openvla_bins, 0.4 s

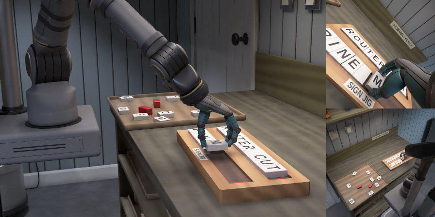R 120 74 1032, 3 97 23, 99 -6 16, 42, tips 13 10 105, 17 65 105, 4 65 105. Base. Camera 369, -3 -97 -23

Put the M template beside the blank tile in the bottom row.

128 128 129 128 128 128 86 128 128 128 128 128 128 128 128 128 128 128 128
